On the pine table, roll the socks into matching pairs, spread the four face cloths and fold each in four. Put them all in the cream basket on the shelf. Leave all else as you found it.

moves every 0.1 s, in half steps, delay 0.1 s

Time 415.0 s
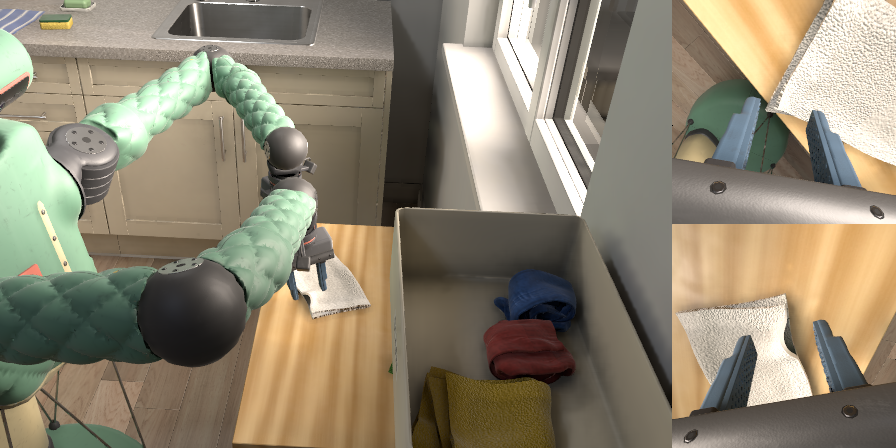C534 R488717510515599506408516464048e457624389 L473720561495600498562502421039e420667674

R472492479515480479503 L516494502499510498500
R468500480518480478500 L512498501499508498500
R464502479520480478503 L512500503499508498500
R460502478520480478500 L510500502499508496500
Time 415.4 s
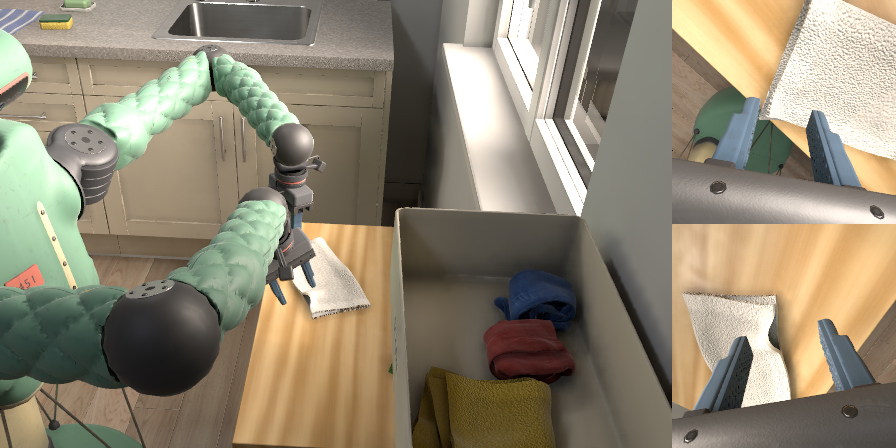C534 R483715506528594519417533455055e451623376 L477719561496600497554499416039e420667674

R458504479520480478503e477534435 L510502502499508496500
R457504481519480480500e477540435 L510502502499508498500
R457504481519480480503 L510502502499506498500
R455504481520478478500e475586424 L508502500499506496500
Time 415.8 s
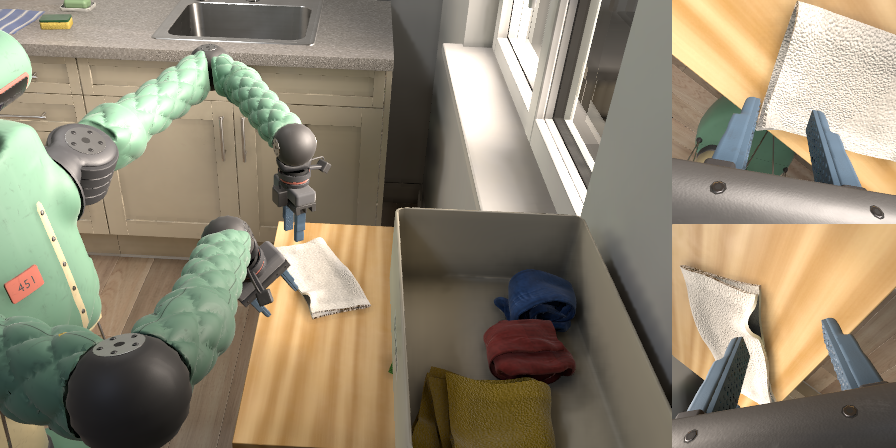C534 R475716501538585536431552450061e446629362 L479720562498600496549497413039e419667674

R457504483520478478504e474618422 L506502499499508496500
R459504484522480479500e467636418 L506502499499508498500
R463504485522480479503e458638426 L506502499499508498500
R464504487520480478500e453634433 L506502501499508498500e504504499
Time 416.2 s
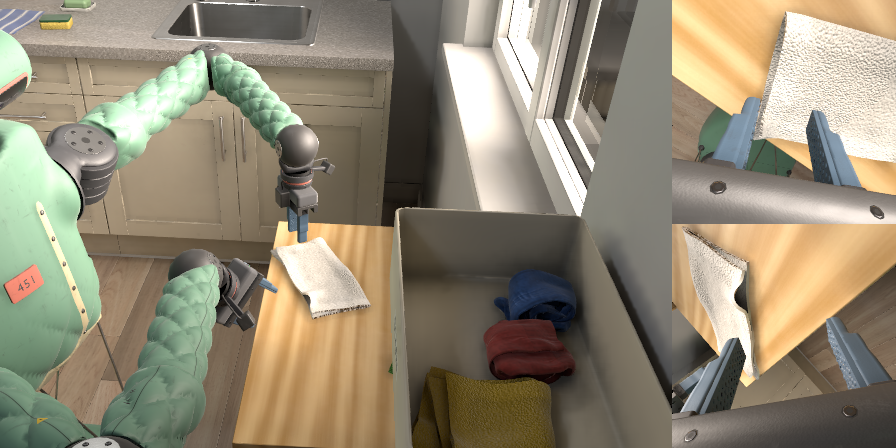C534 R466717498543572554448569449068e440651346 L482721562500600495544495410039e418667674

R467502490520480478503e448626442 L504500501499508496500
R473498491520480478500e442624449 L504500501499508496500
R477498492519480480500e441610455 L502498499499508498500
R487498495512488486500 L500498498
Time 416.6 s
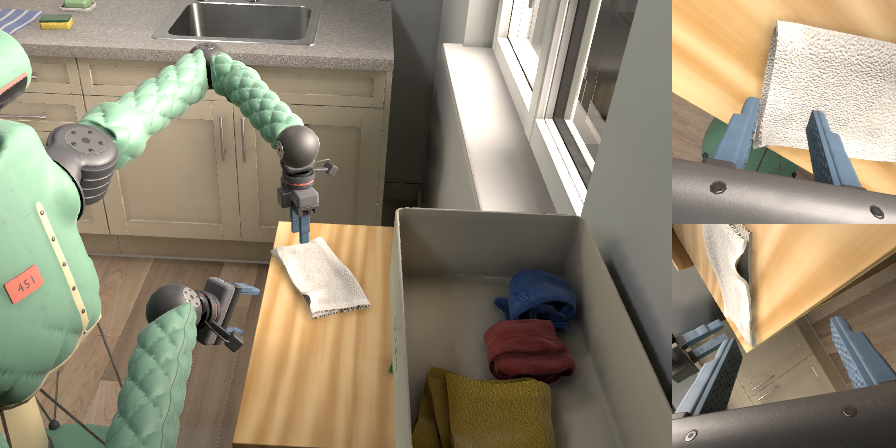C534 R459718496544555571470584454074e426683330 L483721563502600493538493408039e418666674

hold
hold
hold
L498512501
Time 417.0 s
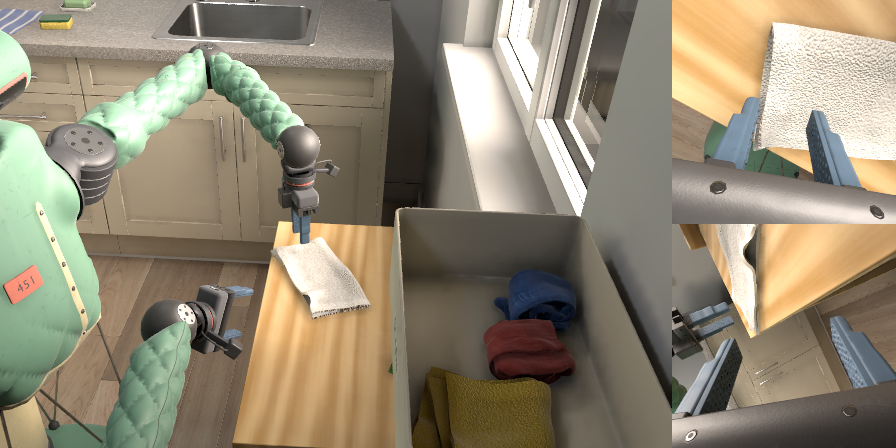C534 R458718495544551574475586456074e424685329 L483722563502600493537493407039e417666674

L500526502500498498500
L501534502
L501532502500498500500
L500522502500498500500
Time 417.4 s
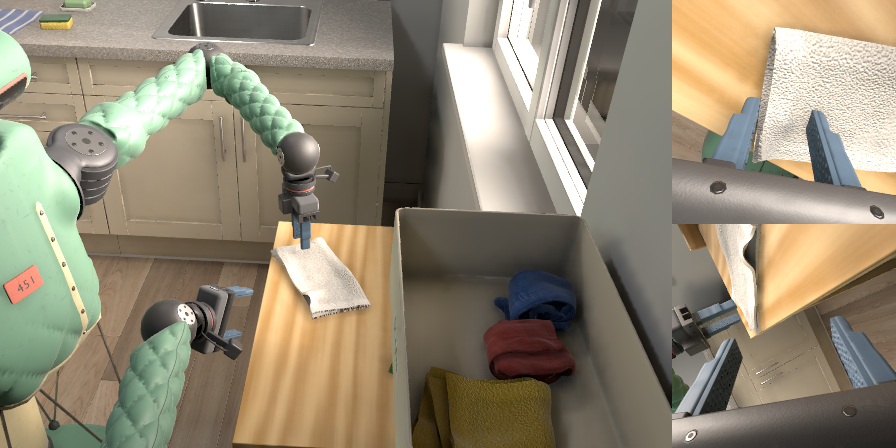C534 R458718495544551574475586456074e424685329 L484727563503600493538493408039e417666675

L498512500
L498506500
L498504500500500500490
L499502494500500500490
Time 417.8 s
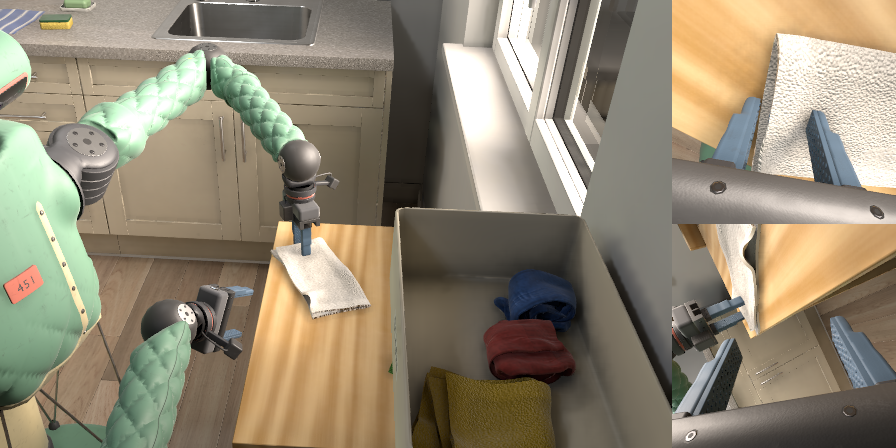C534 R458718495544551574475586456074e424685329 L484730563503600493539492408039e417666675

L503502488500500500490
L503502486500500500490
R498498500 L504500484500500500490
L503502486500500500490
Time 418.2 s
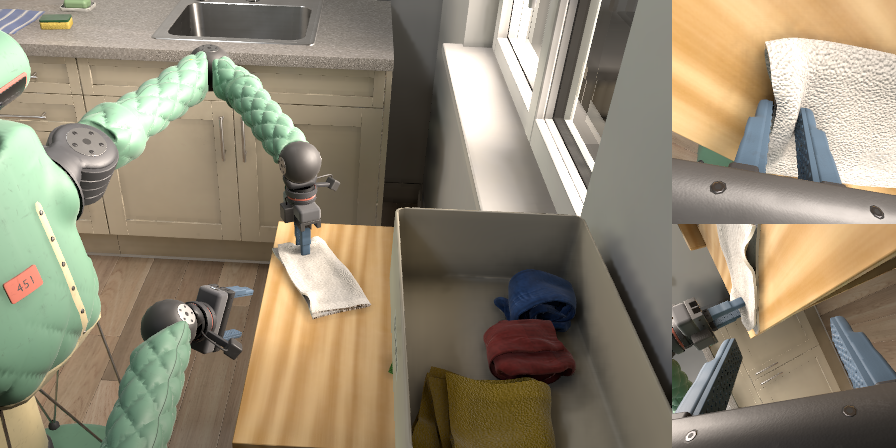C534 R458718495544551574475586456074e424685329 L485730562503600493539492408019e419667674

L503502486500500500491
L503502488502500500494
L502502490502500500494
L499502494500500500494
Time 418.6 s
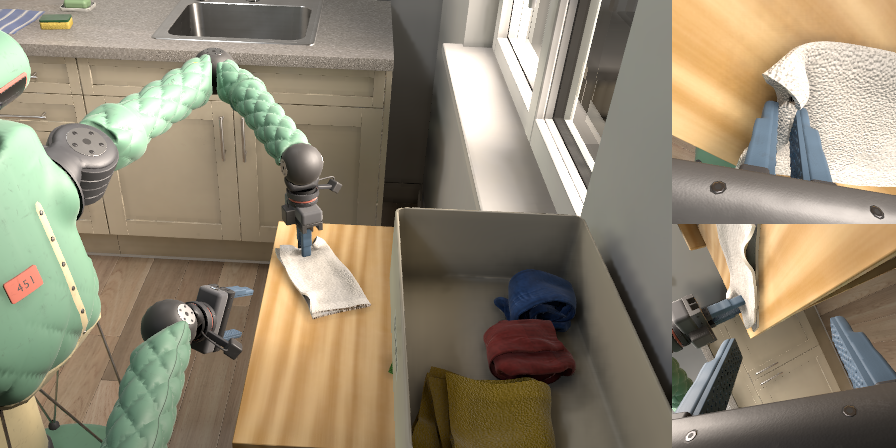C534 R458718495544551574475586456074e424685329 L486730559503600493539493408011e423670672

L499502498500500500494
L498502500500500500495
hold
hold
hold
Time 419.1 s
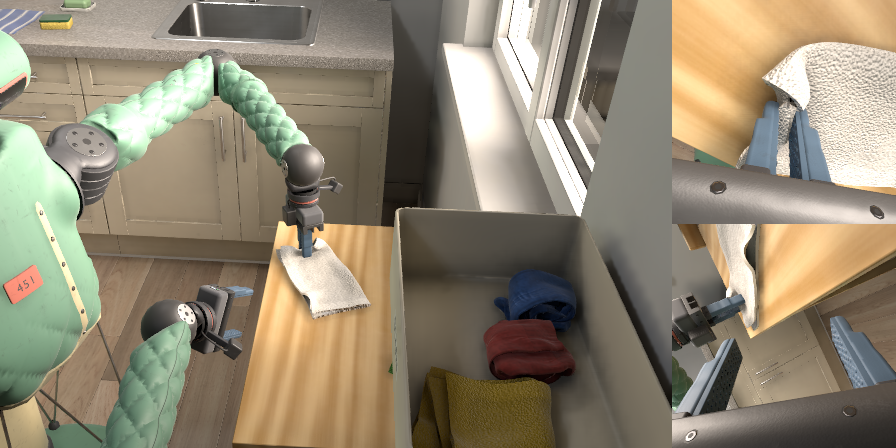C534 R458718495544551574475586456074e424685329 L486730559503600493539492408010e423670673

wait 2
L499490494
L500476490
L503464486
L504456483500502500500
L506452477e536508486
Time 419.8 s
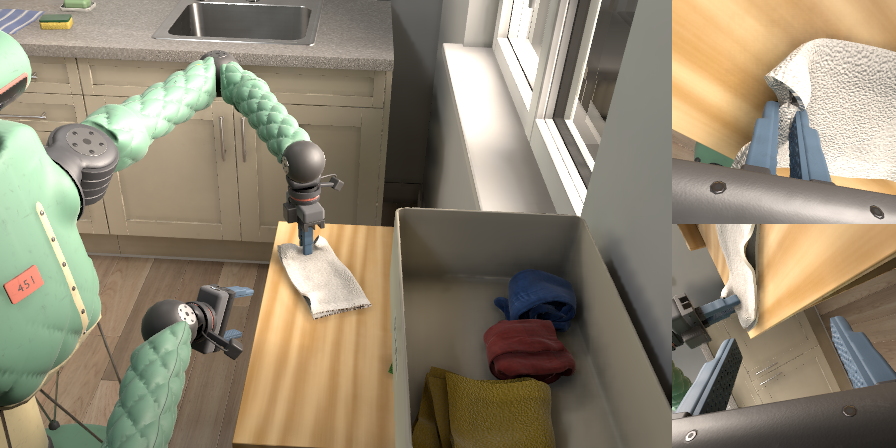C534 R458718495544551574474586456074e424685329 L486727557503600493539492408010e425670672

L508456475e541506483
L504472483
L500490492
hold
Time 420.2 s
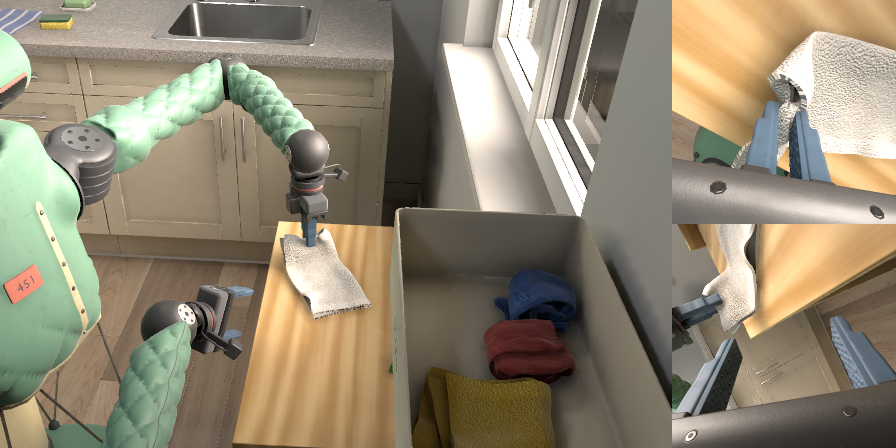C534 R458718495544551574474586456074e424685329 L488719553503600493538492408010e430671669

hold
L504480484
L512464468500502500500
L517460457
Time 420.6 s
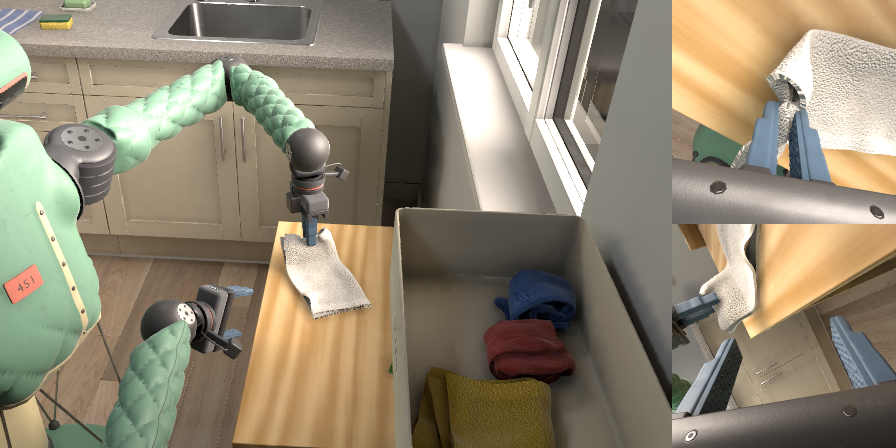C534 R458718495544551574475586456074e424685329 L489717551503600493538492408010e432671669

L518464453502502499500
L517472448
L517480447500504500500
L519488447
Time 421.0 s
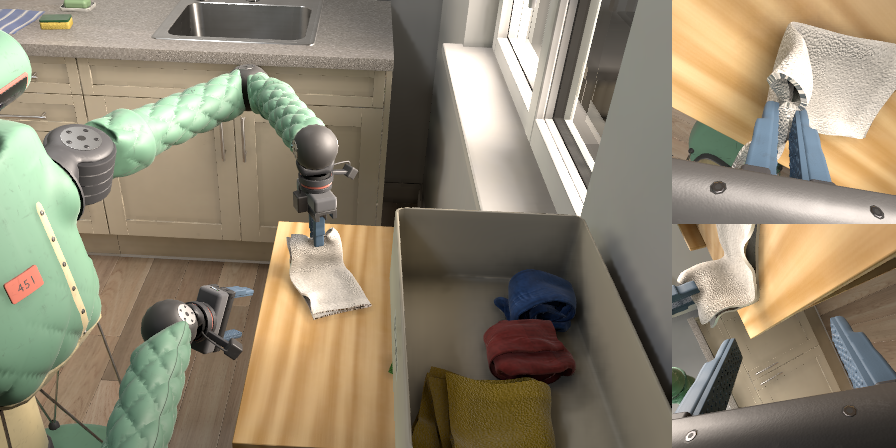C534 R458718495544551574474586456074e424685329 L493711541503600493537493407010e444675661

L519496447
L519506449500502498500e556514456
L518514451
L515522456500502500500
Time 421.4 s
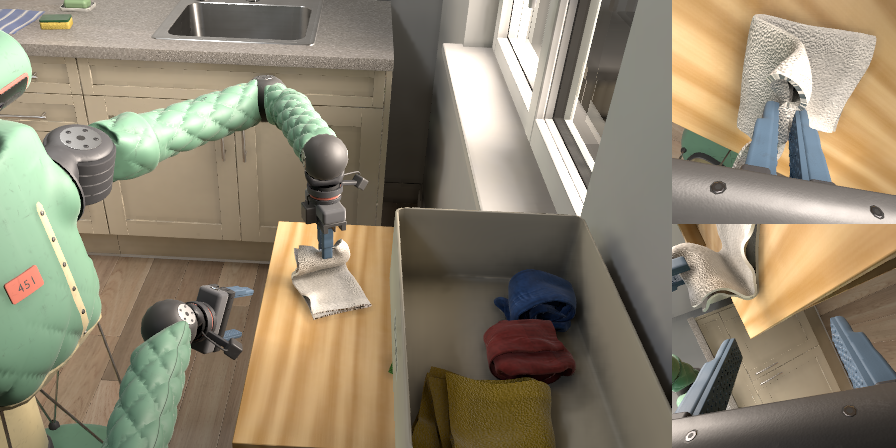C534 R458718495544551574474586456074e424685330 L498711531503600493535493407010e456678653

L511528462
L512532466500502500500
L511534470
L506532475499502498500
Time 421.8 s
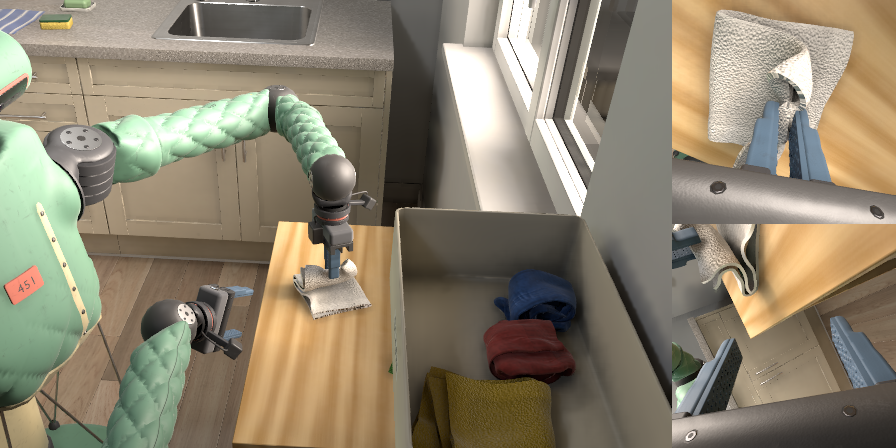C534 R458718495544551574474586456074e424685330 L501719522502600493534493406010e465682645

L505532481
L503530486
L503526488
L500514492
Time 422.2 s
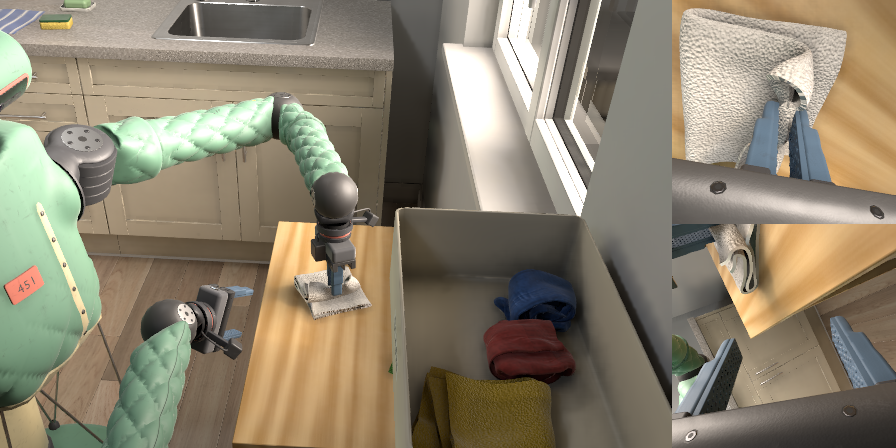C534 R458718495544551574475586456074e424685330 L502725519503600492533492406010e466685643

hold
hold
L498498500
L498498500502500500510
L499496498502500500506
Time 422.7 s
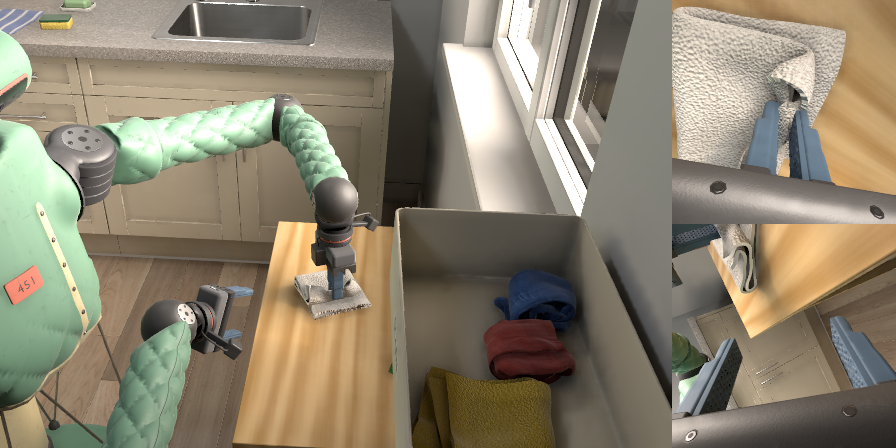C534 R458718495544551574475586456074e424685330 L502726518503600492533492406010e467686643

L499494494500500500508
L502492492
L502490490500500500518
L501486486
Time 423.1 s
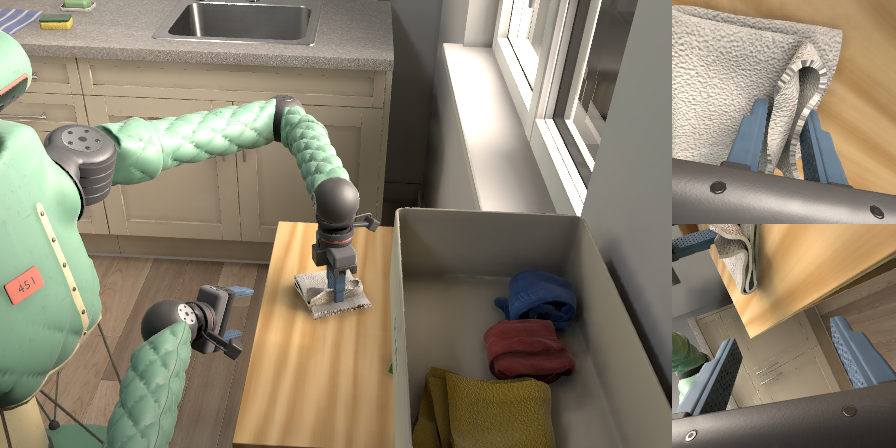C534 R458718495544551574474586456074e424685330 L503726518503600493533492406027e467686642

L502482484500500500508
L501478486
L499474494
L494474509504502501500
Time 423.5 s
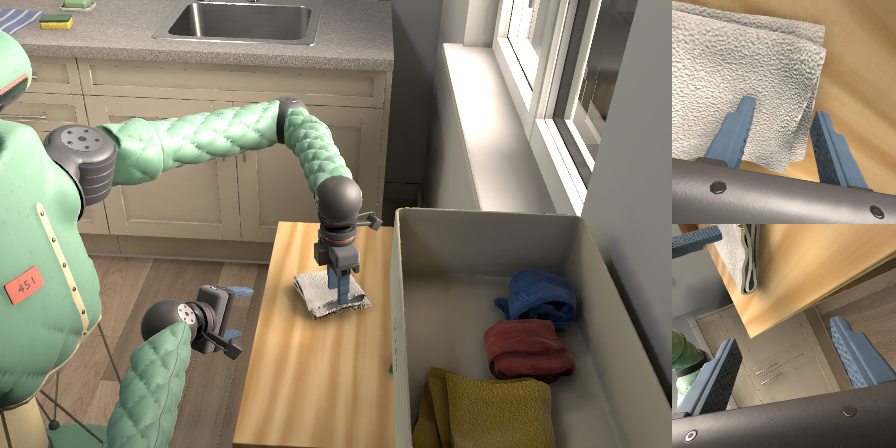C534 R458718495544551574474586456074e424685330 L504723515502600493533493406046e470686639

L488476524508502502500
L486478532510500502500
L489480530510500502500
L491486518
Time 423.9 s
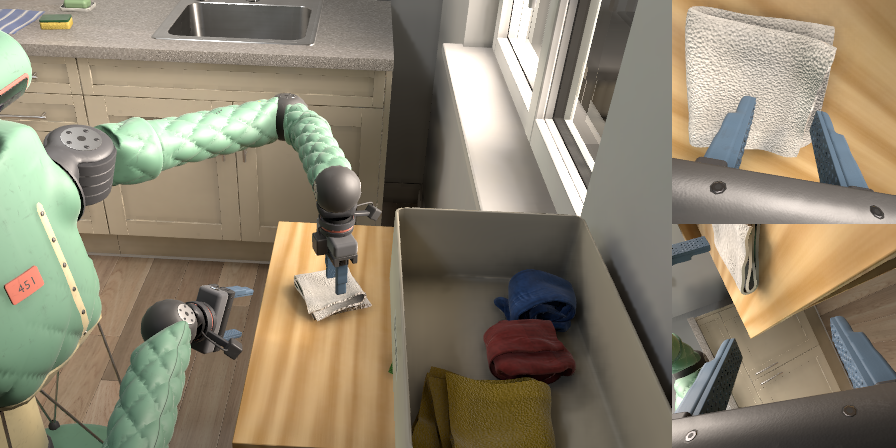C534 R458718495544551574475586456074e424685330 L502718519501600497533497406046e469684640

hold
L498498500502500500500
hold
hold
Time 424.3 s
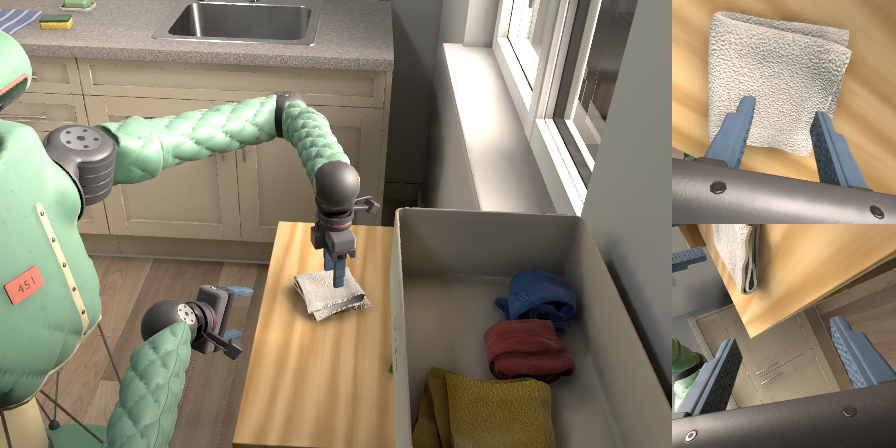C534 R458718495544551574474586456074e424685330 L501717521500600500532500405046e469683641

L495512505500500500497
L493528511500500500494e489504510
L493536513
L493536511
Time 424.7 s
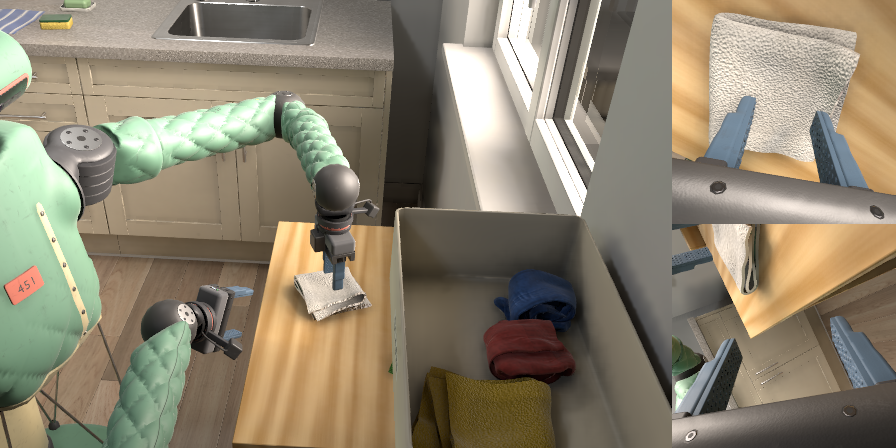C534 R458718495544551574474586456074e424685330 L501720523500600500532500405040e467683642

L495530505
L496522499
L497514497
L498510500
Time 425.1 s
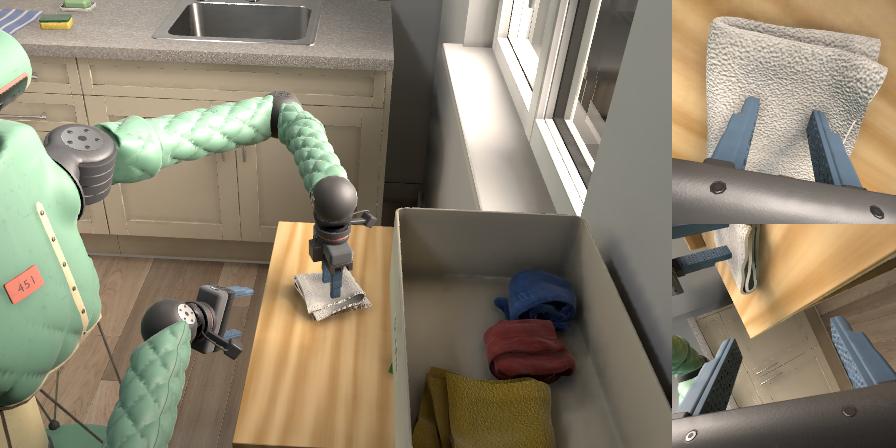C534 R458718495544551574474586456074e424685330 L500728524500600500532500405040e465685644

hold
hold
L498502500
hold
L496502499500502500500
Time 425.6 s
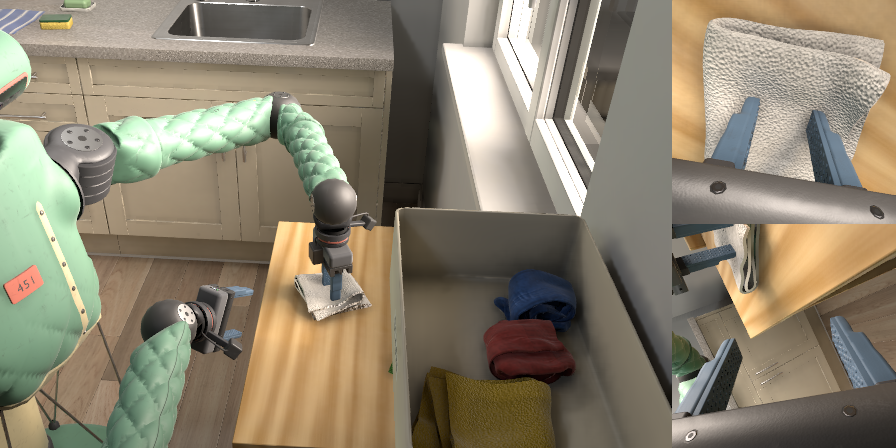C534 R458718495544551574474586456074e424685330 L500728524500600500532500405040e465685644

R497498505502500499500 L489502503500508500500
R495498511502502499500 L480502507500514500500
R492500517502502499500e507538512 L472502512500518500500
R489500518502502499500e506548516 L466502514502518500500
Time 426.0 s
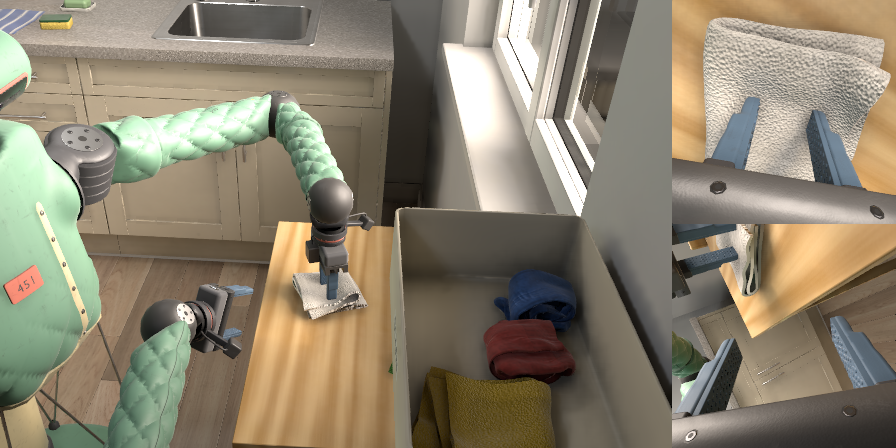C534 R458718497544550575475587457074e425687331 L498728525500600500526500403040e464685645

R489502520502502499500e506554518 L463502516501518502500
R490500522502502499500e507554522 L459502515501518502500
R490502522502504499500e507556522 L458502519500518500500
R488502524502504499500e506560524 L456502518500518500500
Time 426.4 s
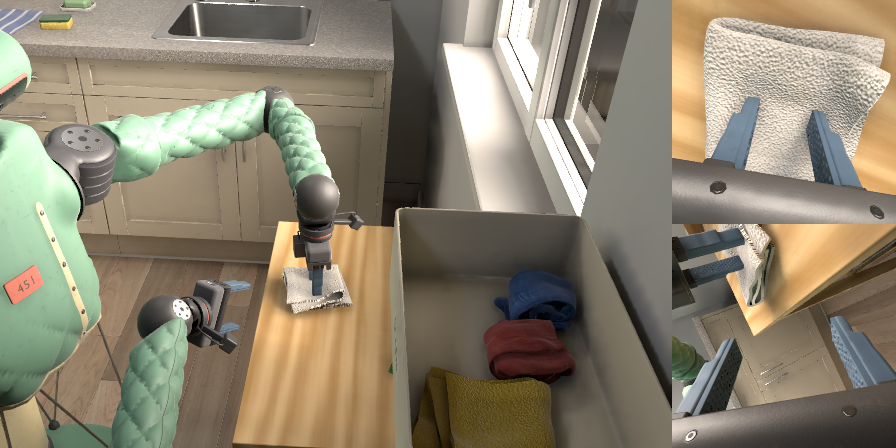C534 R456719501546548575475588459074e427698335 L491728528500600500513500401040e460684649

R488502524502502499500e506558528 L456502518500518500500
R490502524502502499500e506554528 L456502518501518502500
R490504522502502499500 L458502519501518502500
R489502520503502497500 L461502517502518500500
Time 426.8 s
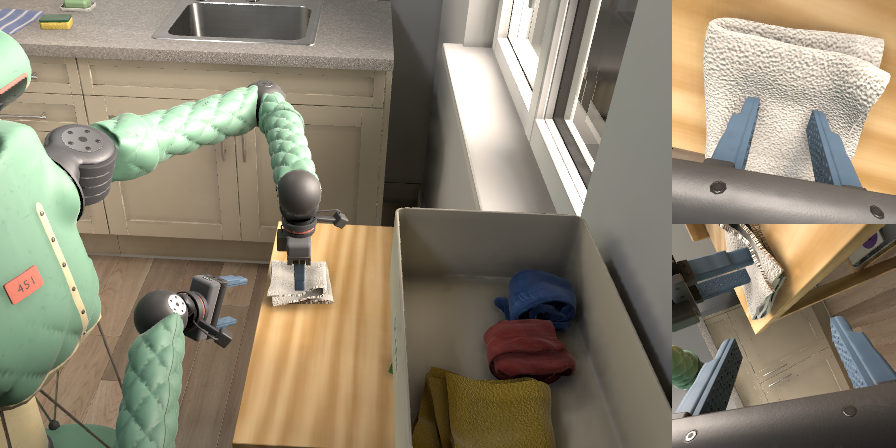C534 R454720507547547575475588461074e428710341 L483728532500600500500500400040e455682654

R489500518503504497500e503538523 L463502516502520500500
R492500517e498546524 L468502513500520502500
R495500513502502499500e493546521 L473502510500518502500
R493500511502502499500e492542517 L478502507502516500500
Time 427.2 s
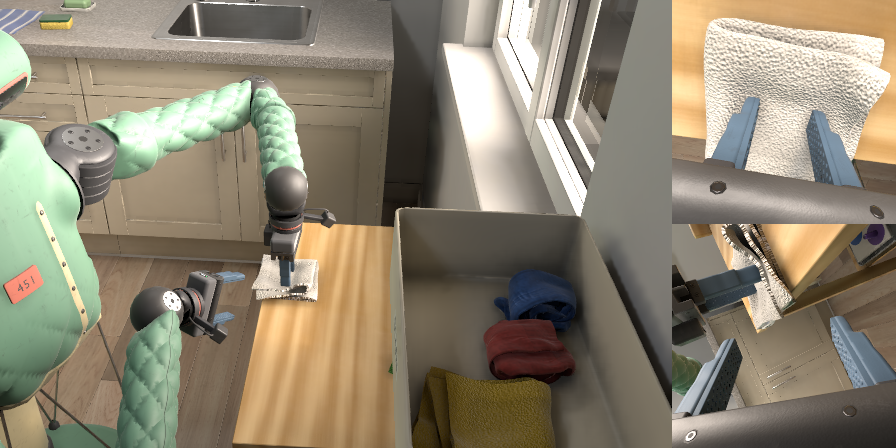C534 R453720510550545574475589463074e429718346 L477728535500600500487500401040e450680657

Re492528506 L486502505502512500500
R498498500
hold
L496502499
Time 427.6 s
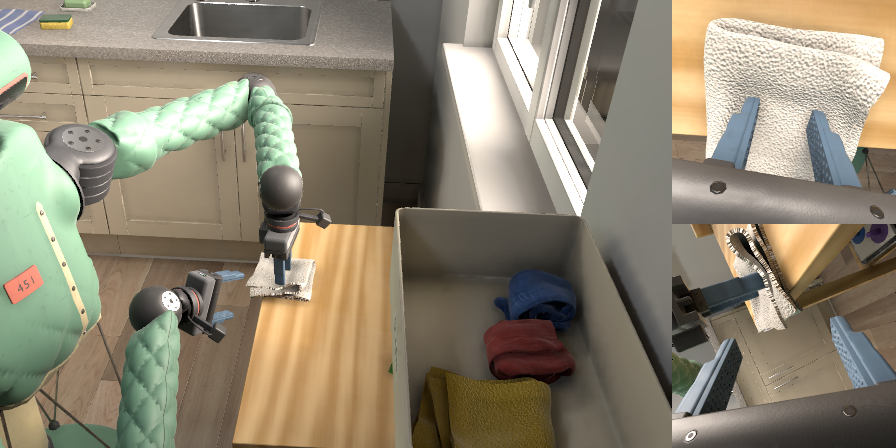C534 R452721511550544574475590464074e428724349 L475728536500600500480500402040e448680658

L494502499
L490502500501500504500
L484500500501502506500
L482500500501502506500
L484500498501502506500
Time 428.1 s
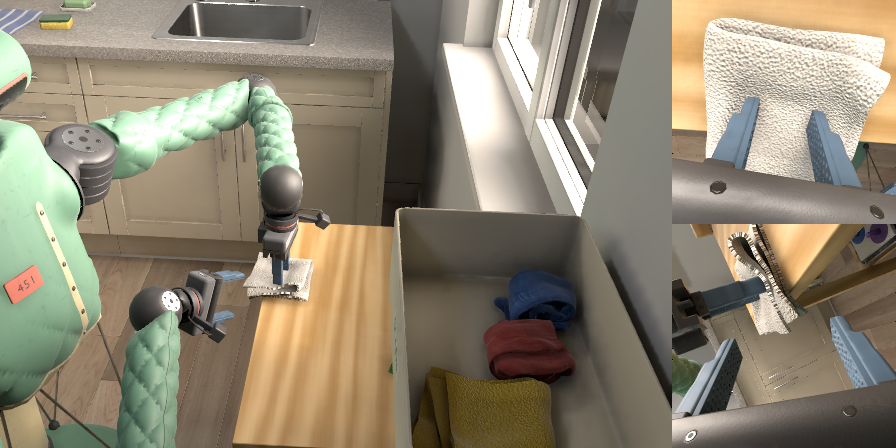C534 R452721511550544574475590464074e428724349 L473728536498600500480500402040e448680658

hold
L494502499
hold
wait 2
L496488499
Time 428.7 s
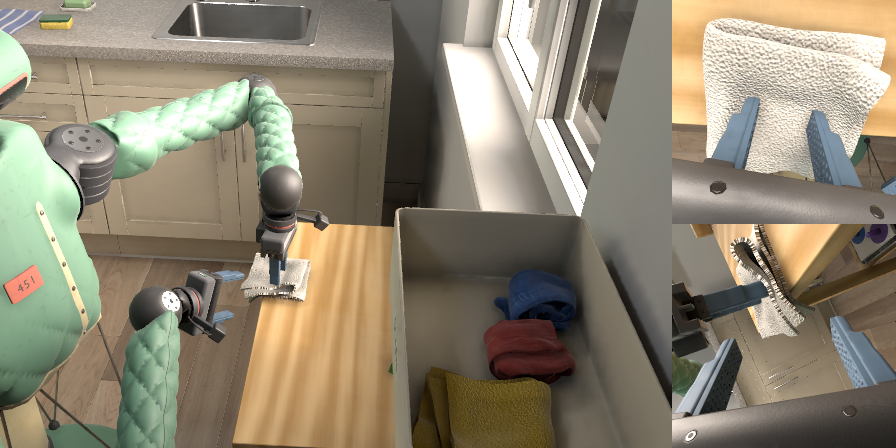C534 R452721511550544574475590464074e428724349 L472728536496600500479499402040e449680658

L500474500500504500500
L516454502500516500500
L534442506500530500497
L545452503498536500500
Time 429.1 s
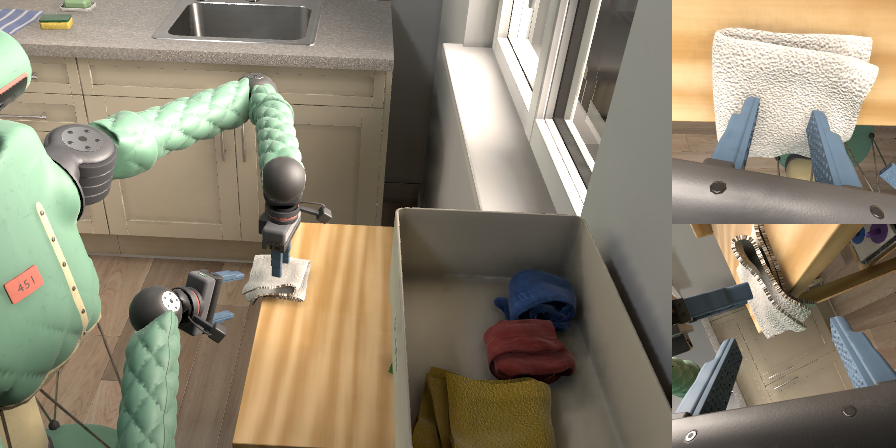C534 R452721511550544574475590464074e428724349 L474722536496600500472499404040e449679658

L550468498499538498500
L550480496499538498500
L550484496500538498500e522498487
L552484496499538496500
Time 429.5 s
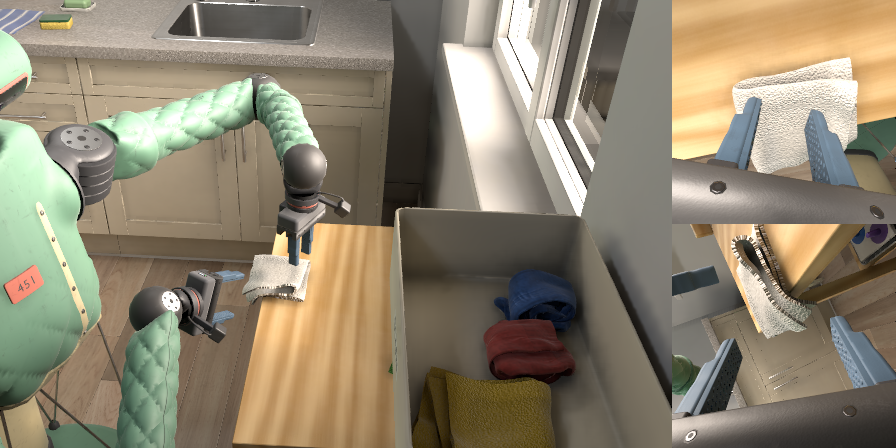C534 R452721511550544574475590464074e428724349 L485716536496600500446498416037e452678656

L551486494499538496500
L551488494499538496497
L549490493499536496500
L530492497500522498497
